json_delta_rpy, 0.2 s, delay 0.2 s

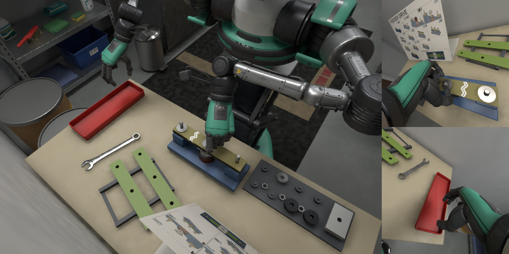R 401 -339 953, 0 1 -100, 98 -21 0, 54, tips 14 12 124, 24 82 125, 6 82 126, -10 40 66, -21 39 60. L 445 74 951, 9 -13 -99, -80 -60 1, 22, tips 16 -21 106, 17 -72 108, 6 -44 74, -10 -41 66, -21 -39 60. Base. Camera 772 282 1542, -46 -38 -80, -60 80 -3

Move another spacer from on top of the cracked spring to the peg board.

{"left": {"position": {"x": 0.4, "y": 0.1, "z": -1.8}}}
